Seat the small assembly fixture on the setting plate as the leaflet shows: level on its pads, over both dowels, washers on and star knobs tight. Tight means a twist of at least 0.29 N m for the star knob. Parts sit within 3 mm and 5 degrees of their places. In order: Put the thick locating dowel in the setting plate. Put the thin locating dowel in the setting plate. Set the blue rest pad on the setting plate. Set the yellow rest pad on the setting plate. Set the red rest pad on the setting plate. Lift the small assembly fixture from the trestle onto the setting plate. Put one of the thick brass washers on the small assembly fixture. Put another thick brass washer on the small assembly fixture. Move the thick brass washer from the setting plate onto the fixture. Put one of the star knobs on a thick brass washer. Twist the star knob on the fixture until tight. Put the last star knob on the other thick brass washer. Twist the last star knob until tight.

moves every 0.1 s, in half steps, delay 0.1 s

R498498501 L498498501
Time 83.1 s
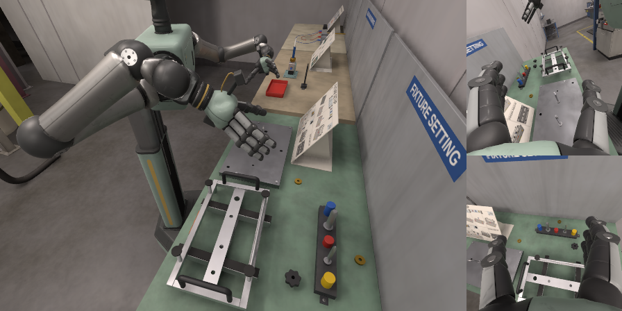C541 R518575362585553498495505400126t500425645i523574647m500574647r477574647e393572352 L532604508480513403412541524126t500576645i523426647m500426647r477426647e477609609

R498494501 L498494501
R496480501e500482500 L497480500e500482500
R496464501e500466500 L496464501e500464500
R496452501e502454499 L497452502e500456500
R497448502e505452496 L497448502e503458500
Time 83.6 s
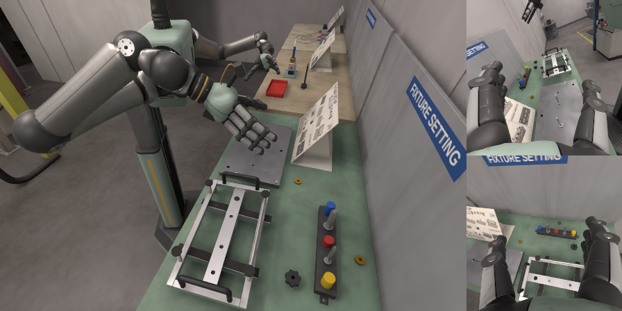C541 R518567362585553498495505400126t500425645i523574647m500574647r477574647e393566351 L532596508480513403412541524126t500576645i523426647m500426647r477426647e477603609

R498456501e505460496 L498456501e502462499
R498458501e503462498 L498460501e502462499
R498462501e500462500 L497462500e500462500
R497464500e498462501 L496464501e500462500
R496472501e495466504 L496472501e497464500
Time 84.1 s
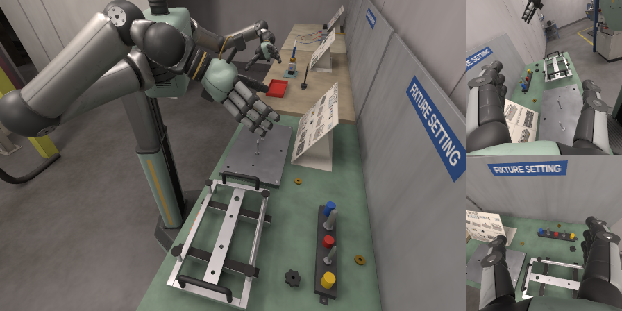C541 R518556362585553498495505400126t500425645i523574647m500574647r477574647e394555351 L532585508480513403412541524126t500576645i523426647m500426647r477426647e477592609

Le499478498
L498498501
R498498501
hold
hold
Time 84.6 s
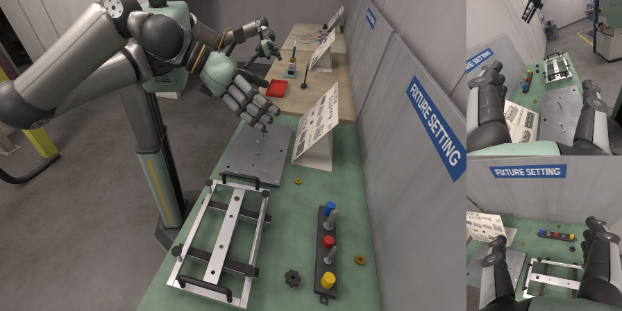C541 R518555362585553498495505400126t500425645i523574647m500574647r477574647e393552352 L532584508480513403412541524126t500576645i523426647m500426647r477426647e477589609

B499500501
B494497508
B486493520
B476489533
B467484546
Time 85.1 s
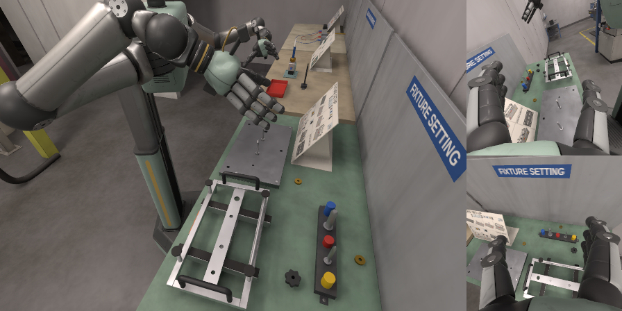C541 R521555366585553505503505400126t500425645i523574647m500574647r477574647e394552348 L523584513487513402411541517126t500576645i523426647m500426647r477426647e464589609

B460480556
B455477564
B450475570
B449474572
B448472575
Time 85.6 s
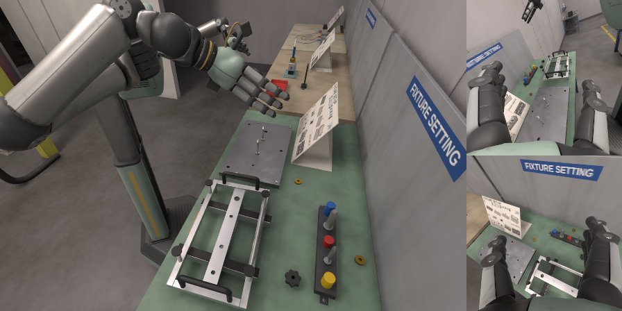C541 R521555379581553526528505404126t500425645i523574647m500574647r477574647e405552329 L486584521513513402409541494126t500576645i523426647m500426647r477426647e407589600

B451474571
B453476567
B457478561
B463481552
B470486542
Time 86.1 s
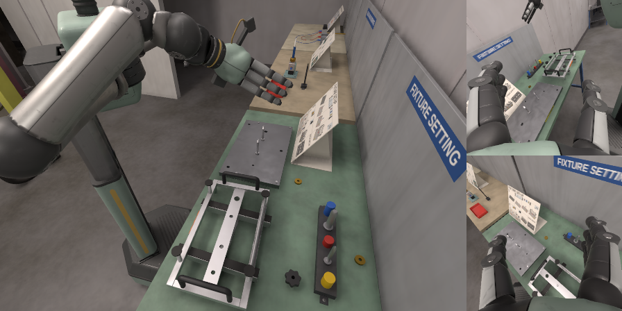C541 R520555389573553544549505413126t500425645i523574647m500574647r477574647e420552315 L453584520535513407413542473126t500576645i523426647m500426647r477426647e356589578

B480491529
B490495515
hold
hold
hold
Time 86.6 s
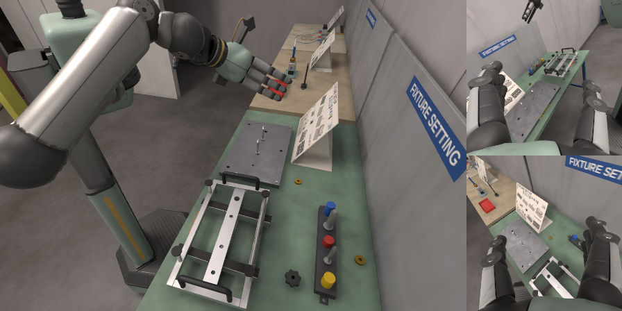C541 R521555392571553547553505415126t500425645i523574647m500574647r477574647e423552312 L448584520539513409414541469126t500576645i523426647m500426647r477426647e345589571

hold
hold
hold
hold
hold
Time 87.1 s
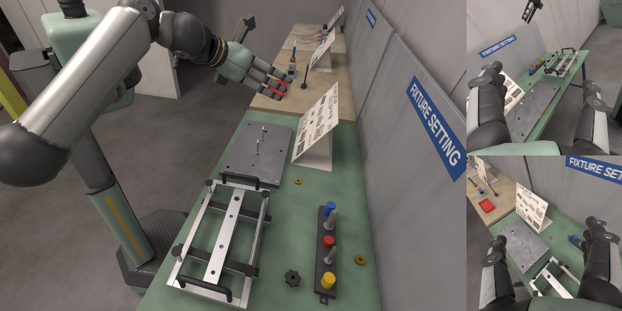C541 R520555392571553547553505415126t500425645i523574647m500574647r477574647e423552312 L448584519539513409414542470126t500576645i523426647m500426647r477426647e345589571

hold
Ri500502499r500502499
Ri500510496r500510496
Ri500517491r500517491
Ri500515492r500515492
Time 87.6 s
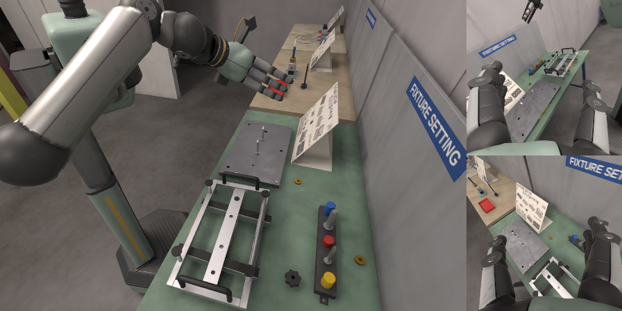C541 R520555392571553547553505415126t500425645i523585641m500574647r477585641e423552312 L448584519539513409414541470126t500576645i523426647m500426647r477426647e345589571

Ri500516490r500516490
R497498500i500515489r500515489
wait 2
Ri500504496r500504496
Li500498499r500498499
Li500491496r500491496
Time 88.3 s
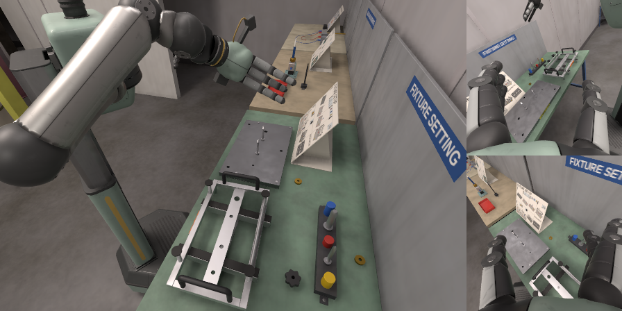C541 R520555392571553547553505415126t500424645i523600631m500574647r477600631e423552312 L448584519539513409414541470126t500576645i523426646m500426647r477426646e345589571

Li500483491r500483491
Li500481489r500481489
Li500481487r500481487
Li500486490r500486490
hold
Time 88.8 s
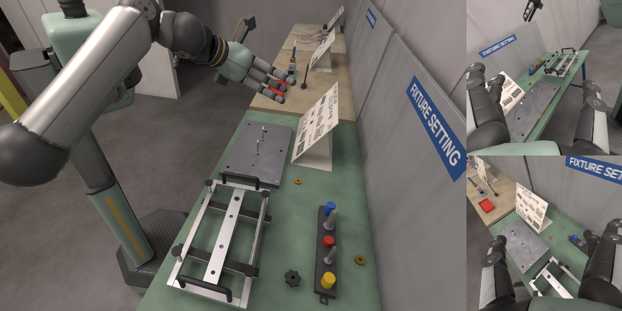C541 R520555392571553547553505415126t500424645i523600631m500574647r477600631e423552312 L448584519539513409414541470126t500576645i523401632m500426647r477401632e345589571

hold
hold
R511514494502504506500t500503500i500503498m500497500r500503498
R527534489503508513500t500507500m500493500
R540558483502512522500t500510500m500491500
R548578477501516527500t500511500m500490500
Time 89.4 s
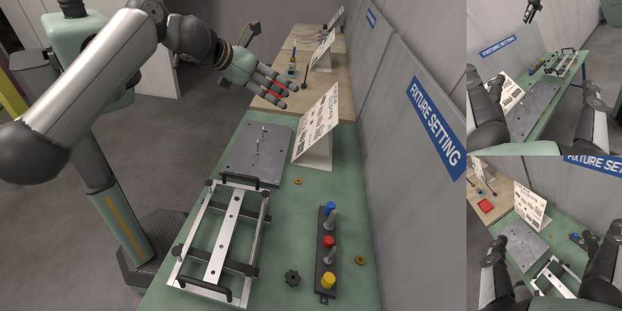C541 R526562390568559544548511413118t500431645i523602630m500567647r477602630e427549312 L448584519539513409414541470126t500576645i523397629m500426647r477397629e345589571

R550592473500518528500t500509500m500490500e548482505
R546598471496520527500t500508500m500489500e553484509
R540604470493520526500t500506499m500489499e558486512
R535604470490520526500t500506499m500489499e556488509
R529604466489520524500t500506500m500489500e557490513
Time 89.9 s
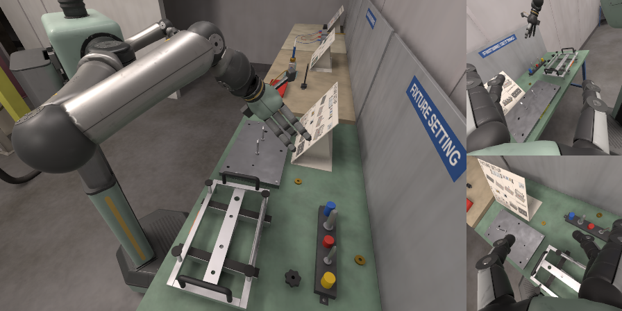C541 R538587383557575532529518406093t500442645i523603629m500552647r477603629e441545314 L448584519539513409414541470126t500576645i523397629m500426647r477397629e345589571

R528604465486520521500t500507500m500489500
R528602465485520517500t500508500m500489500
R530604463484520512500t500509500m500489500
R533604461483522508500t500509499m500488500
R540600463483522501500t500509499m500494500
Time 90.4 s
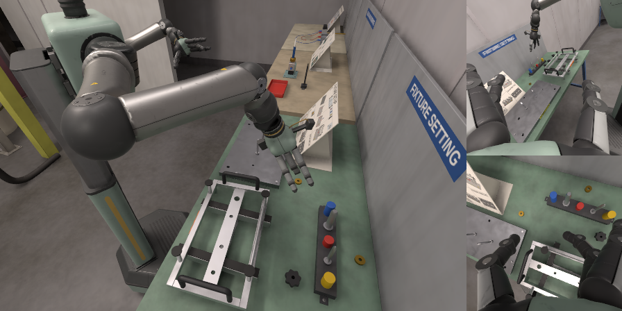C541 R547618372547587512508509401067t500451645i523603629m500536646r477603629e457544320 L448584519539513409414541470126t500576645i523397629m500426647r477397629e345589571

R552590466485524491500t500509500m500495500
R562584471486524483500t500509500m500496500
R567574478490526475500t500510500
R564556487495524471500m500499500
R549538491497518474500t500506499i500498502m500489497r500498502
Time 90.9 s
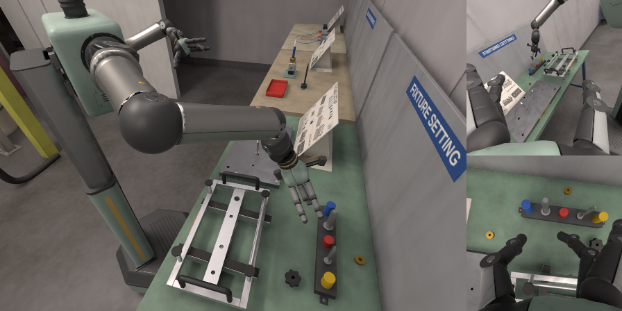C541 R564642364557581490485499401047t500464645i523603629m500528646r477603629e472549328 L448584519539513409414541470126t500576645i523397629m500426647r477397629e345589571

R529518495498510481500t500501500i500501500m500499500r500501500
R512504498500506490500t500503500
Rt500504500i500500499m500498500r500500499
Rt500512498i500497503m500484495r500497503
Rt500501500i500501499m500502500r500501499
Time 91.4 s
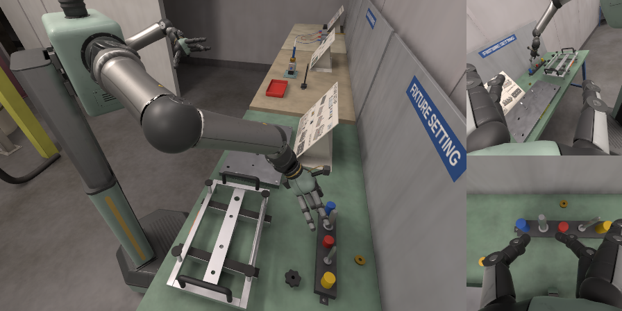C541 R570646363565575485478500402037t500469644i523601631m500524646r477601631e475551330 L448584519539513409414541470126t500576645i523397629m500426647r477397629e345589571

Rt500500501i500503497m500507502r500503497
Rt500497501r500503497
R496496501i500501499
hold
hold
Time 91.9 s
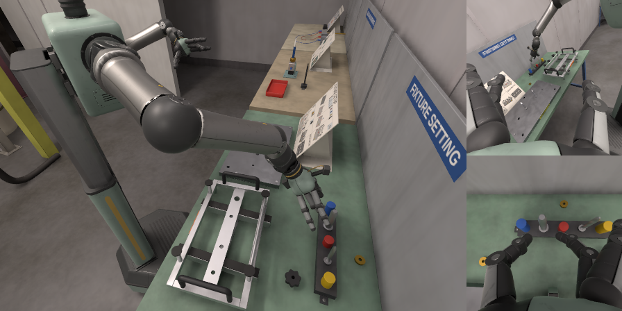C541 R570646363565575485478500402039t500471645i523603629m500527647r477603629e474551330 L448584519539513409414541470126t500576645i523397629m500426647r477397629e345589571

hold
R510514500
R523532497
R533546497
R537552496
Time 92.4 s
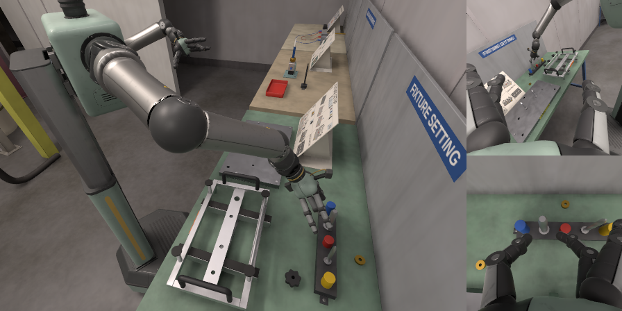C541 R575653362565575485478500402039t500471645i523602629m500528647r477603629e479554333 L448584519539513409414541470126t500576645i523397629m500426647r477397629e345589571

R533546497
R526534494t500501500m500498500
R521526494t500505500m500494500
R515520496t500508500m500491500
R507508499t500511500
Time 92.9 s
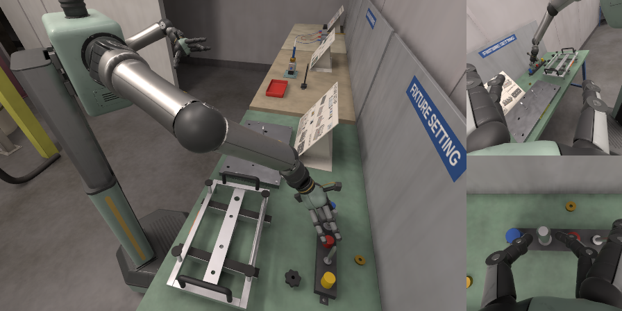C541 R583663361565575485478500402031t500474645i523602629m500523647r477603629e485560340 L448584519539513409414541470126t500576645i523397629m500426647r477397629e345589571

Rt500505500m500494500
Rt500505500m500495500
Rt500502500m500496499r500499501
Rt500508498i500497503m500487495r500496503
R498498501t500514494i500494505m500477489r500494505
Rt500517493i500494505m500474488r500494505
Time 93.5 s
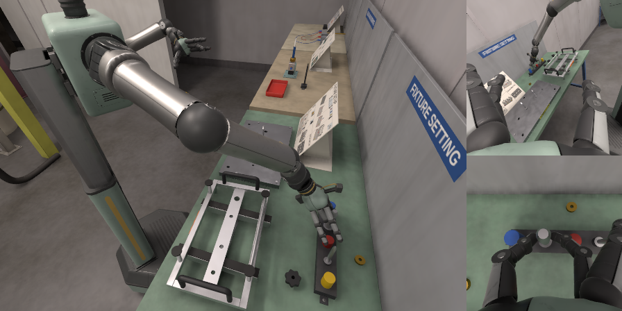C541 R584663361565575485478500402016t500482645i523600631m500516646r477600631e486560341 L448584519539513409414541470126t500576645i523397629m500426647r477397629e345589571

R497494500t500515493i500494505m500477489r500494505
R496484501t500516494i500494505m500476489r500494505
R498472501i500493505r500493505
R497464500r500493504
R496460501t500515494r500493504
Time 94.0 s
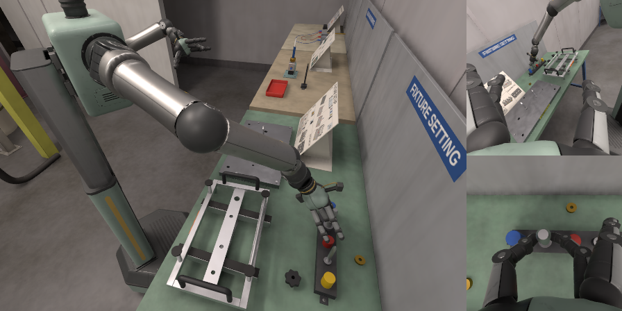C541 R584660361565575485478500402016t500482644i523591638m500516646r477591638e484558339 L448584519539513409414541470126t500576645i523397629m500426647r477397629e345589571

R496460501i500495503r500493504
R498462501i500495503m500477490r500493504
R497476500t500514494i500495503m500478490r500493504
Ri500496502r500494503
R496494501
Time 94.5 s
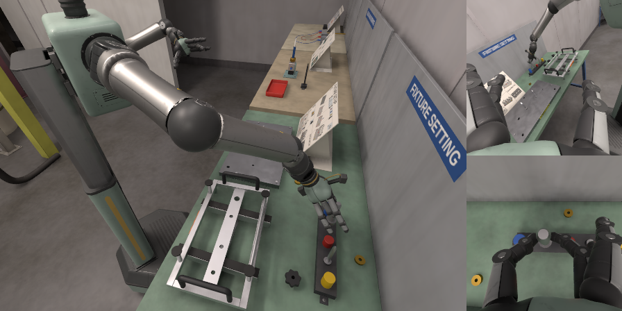C541 R584653361565575485478500402016t500482644i523585642m500516646r477581644e482556337 L448584519539513409414541470126t500576645i523397629m500426647r477397629e345589571

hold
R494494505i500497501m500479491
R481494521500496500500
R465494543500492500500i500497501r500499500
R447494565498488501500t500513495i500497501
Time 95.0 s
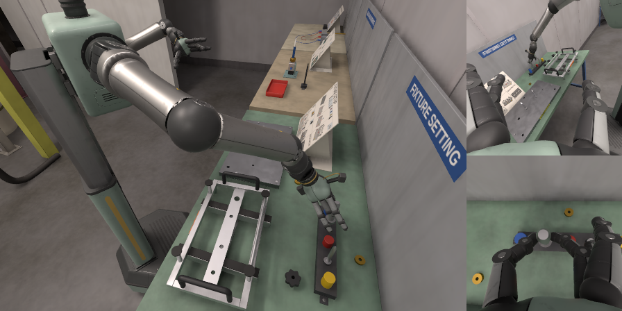C541 R580653366565575487481500402016t500482644i523580644m500516646r477578645e482556336 L448584519539513409414541470126t500576645i523397629m500426647r477397629e345589571

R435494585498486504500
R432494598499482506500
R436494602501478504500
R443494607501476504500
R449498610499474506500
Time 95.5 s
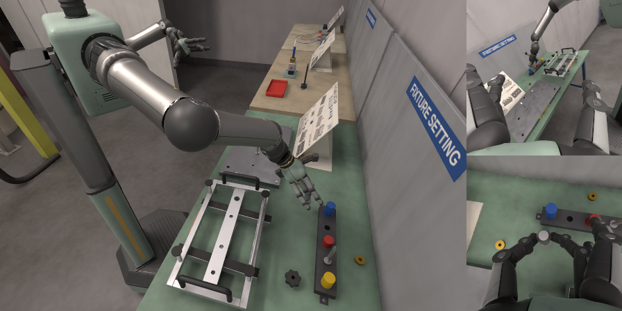C541 R565652389564577497497499400000t500488642i523578645m500505642r477577645e482556337 L448584519539513409414541470126t500576645i523397629m500426647r477397629e345589571

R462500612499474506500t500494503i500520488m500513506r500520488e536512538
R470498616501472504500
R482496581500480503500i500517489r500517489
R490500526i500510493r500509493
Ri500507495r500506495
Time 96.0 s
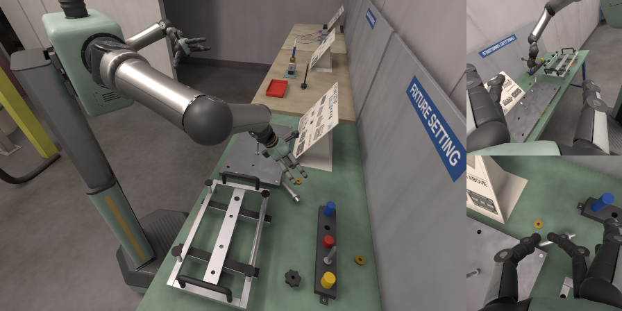C541 R557652416560579509518498402013t500484645i523598632m500515647r477597633e489558344 L448584520539513409414541470126t500576645i523397629m500426647r477397629e345589571

Rr500504497
R497500500504506502500t500496500m500503500
R497504500512520503500t500493500m500506500r500502499
R499506498523538507500t500490500m500509500
R498508497536556513500t500489500m500511500
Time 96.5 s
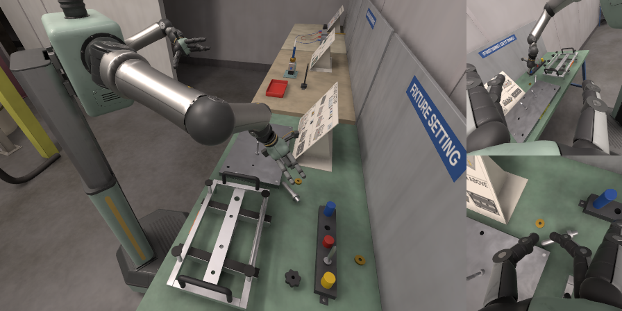C541 R557653415560580508507506400021t500480645i523602630m500519647r477603629e490559345 L448584519539513409414541470126t500576645i523397629m500426647r477397629e345589571

R498508497544568513500t500490500m500510500
R498508497546576512500
R498508497546580512500
R498508497546582512500
R498508497546584512500
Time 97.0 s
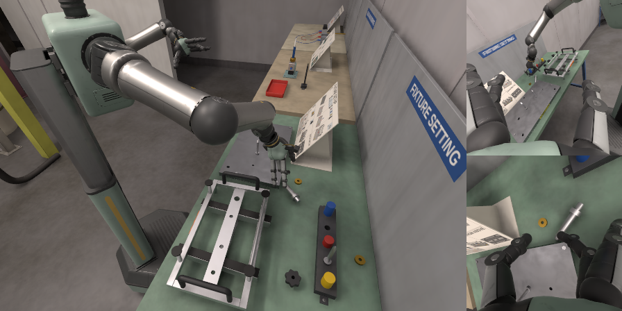C541 R557656415553585504441541430043t500469645i523602630m500530647r477603629e492561348 L448584519539513409414541470126t500576645i523397629m500426647r477397629e345589571

R499508498542584510500
R499508498540584509500e515506522
R499506498540586509500
R499504498539586507500
R498508497536586507500
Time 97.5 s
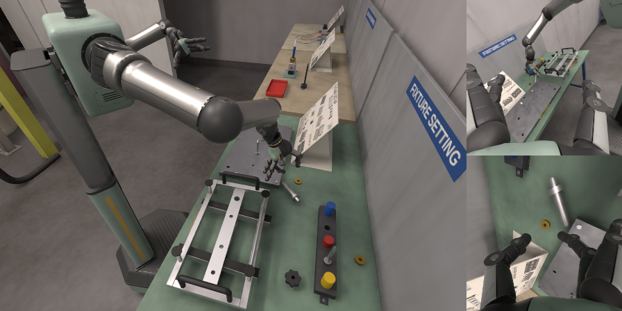C541 R557658414546589499412545513044t500469645i523602630m500530647r477603629e494564353 L448584519539513409414541470126t500576645i523397629m500426647r477397629e345589571

R498508497536586507500
R497506500535588505500
R498506497534590504500
R498506497531590503500
R498508497530588502500e510510522
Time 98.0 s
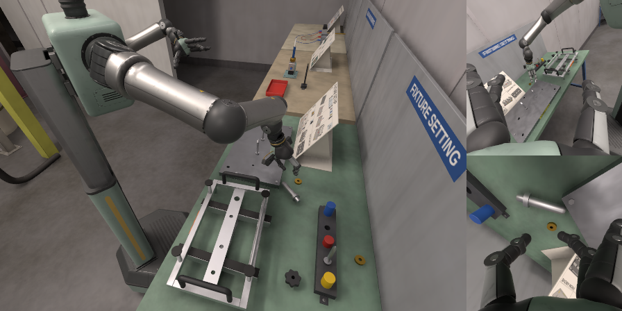C541 R556661413538592495454524586044t500469645i523602630m500530647r477603629e496568357 L448584519539513409414541470126t500576645i523397629m500426647r477397629e345589571

R499508498528592500500
R499506498527590502500
R498508497526590500500
R498508497524592498500
R498510497522594498500
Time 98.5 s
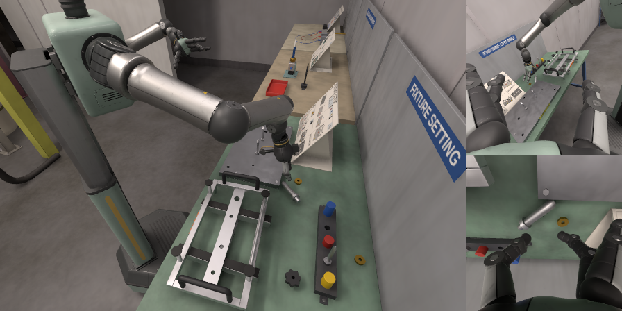C541 R556664412529595490546496589044t500468645i523602630m500530647r477603629e498571362 L448584519539513409414541470126t500576645i523397629m500426647r477397629e345589571

R498510497520590497500
R496512498519588498500
R497514500513570497500
R497520500507542497500e505510519
R497516500503518498500
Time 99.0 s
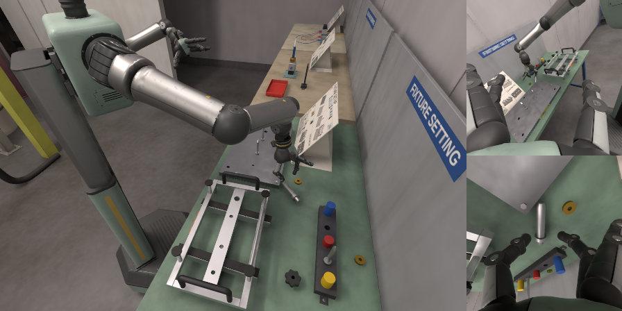C541 R556669412522597486591485538044t500468645i523602630m500530647r477603629e499576367 L448584519539513409414541470126t500576645i523397629m500426647r477397629e345589571

R499504498
hold
hold
hold
hold
R500522497500498500500
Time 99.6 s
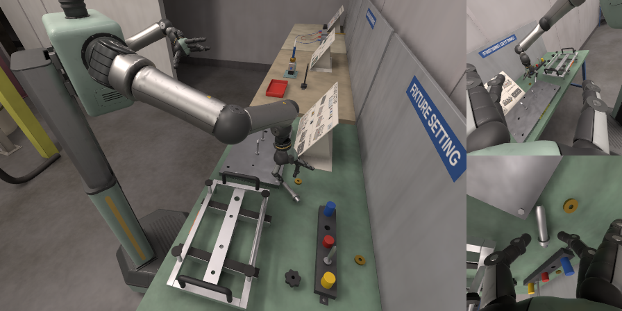C541 R556670412522597486592484536044t500468645i523602630m500530647r477603629e499576367 L448584519539513409414541470126t500576645i523397629m500426647r477397629e345589571

R503544495
R503550495
R502544496500498500500t500502500m500497500
R502534496t500505500m500494500
R500528497
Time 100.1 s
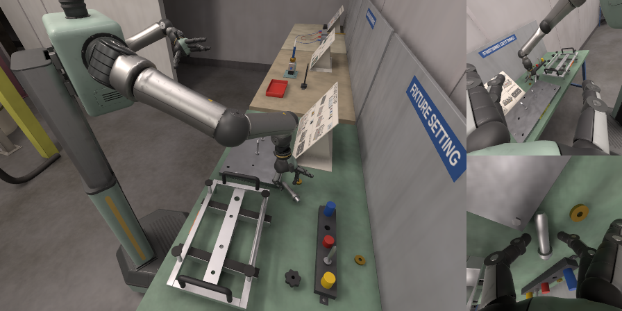C541 R558682411521597486592485537040t500470645i523602630m500528647r477603629e498581370 L448584519539513409414541470126t500576645i523397629m500426647r477397629e345589571

R499516498t500505500m500494500
R497506500t500505500m500494500
R497506500502500499500t500504500m500494499
R500506500t500504500m500494499
Rt500504501m500494500
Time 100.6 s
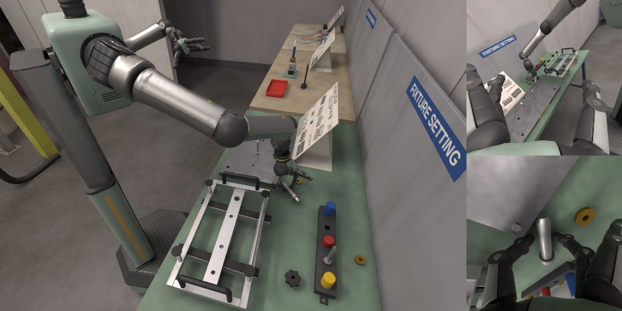C541 R557684410521597486592485537026t500475644i523602630m500519646r477603629e498582371 L448584519539513409414542470126t500576645i523397629m500426647r477397629e345589571

hold
Rt500504500m500501500
Rt500504500
Rt500505500
R500504500
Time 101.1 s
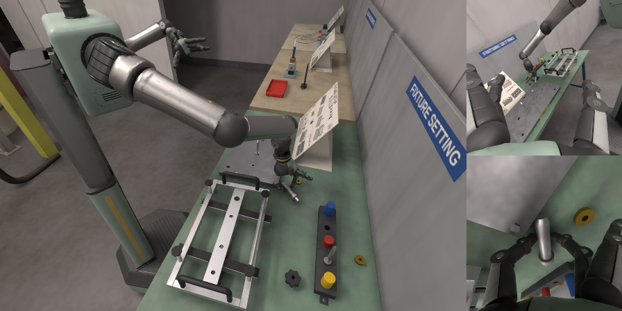C541 R557684411521597486592485537021t500480644i523602630m500519647r477603629e498582371 L448584519539513409414542470126t500576645i523397629m500426647r477397629e345589571

Rt500502499m500494498
R500502500502500499500t500510496i500498501m500480492r500497502
R502490496507500502500t500518492i500495504m500469485r500494505
R504478492512498506500t500520491i500493506m500468484r500494505
R504468486513498510500t500521490i500494505r500494505
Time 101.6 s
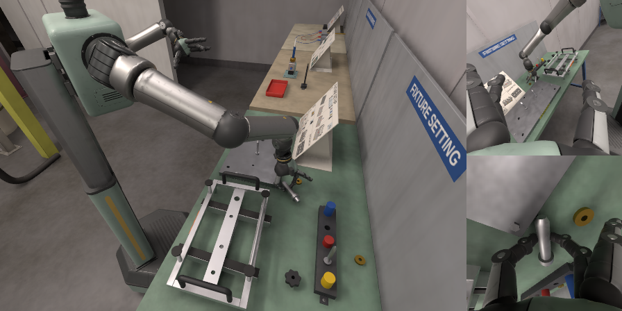C541 R558682410518598492592486537015t500482644i523594637m500515645r477597634e498581368 L448584520539513409414541470126t500576645i523397629m500426647r477397629e345589571

R504464486511498517500t500522490i500496503r500494505
R506464485509498521500i500496503r500493505
R507468487507500522500r500493505
R507470484509500518500
R505472483510500512500
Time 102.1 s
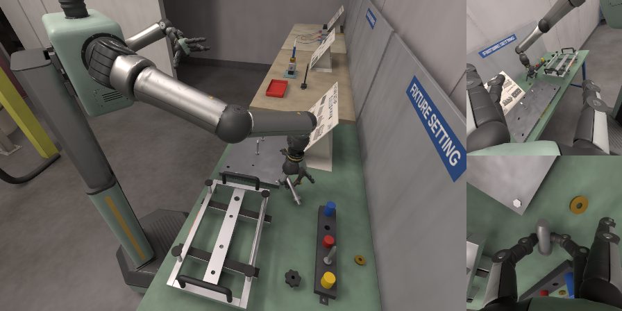C541 R560675406501600501593498538015t500482644i523590640m500515646r477589640e500577371 L448584519539513409414541470126t500576645i523397629m500426647r477397629e345589571

R502476480509500508500
R503478485508500504500
R498486491
hold
hold
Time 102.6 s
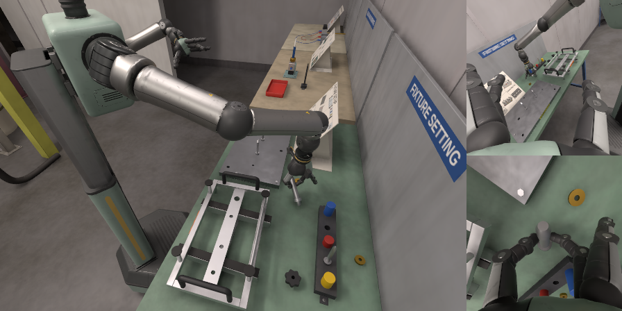C541 R561671403497600507593500538014t500483644i523590640m500515646r477588641e500575370 L448584519539513409414541470126t500576645i523397629m500426647r477397629e345589571

hold
hold
R497496500
R497486500503500500500t500523489i500499500m500465480r500501499
R497468500504502502500t500524488m500464479
R498458497517508505500m500464478r500500499
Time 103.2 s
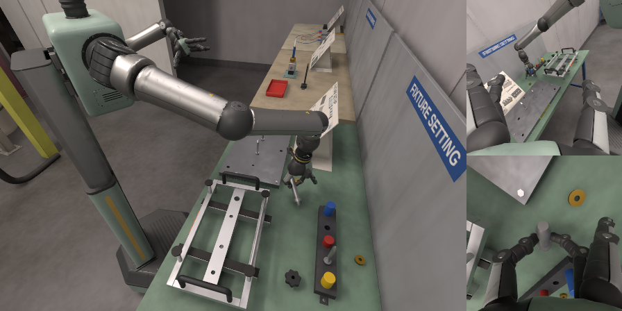C541 R561670403497600508593500538014t500483644i523588640m500515646r477588641e500574369 L448584519539513409414541470126t500576645i523397629m500426647r477397629e345589571

R496462495536518513500t500524488i500496502r500497502e500482484
R497472493552524517500i500494503r500495503e498488488
R498480494561528515500e493502488
R497488493561528513500i500495503r500498501e493508488
R497492493556526509500i500495502r500499500
